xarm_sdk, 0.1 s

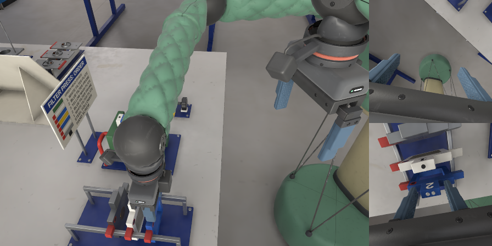R 891 146 137, 0 0 -100, -41 -91 0, 50. L 641 226 379, 0 0 -100, 0 -100 0, 110. Camera 899 466 674, -19 -70 -68, -96 29 -3
right.set_servo_cartesian([890.6, 145.9, 136.7, 179.8, 0.1, -24.4])
right.set_gripper_position(389)
left.set_servo_cartesian([641.3, 226.1, 379.0, -180.0, 0.1, 0.0])
left.set_gripper_position(850)

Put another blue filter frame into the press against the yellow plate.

right.set_servo_cartesian([890.6, 145.5, 137.1, 179.8, 0.1, -24.4])
right.set_gripper_position(80)
left.set_servo_cartesian([641.4, 226.0, 378.9, -180.0, 0.1, 0.0])
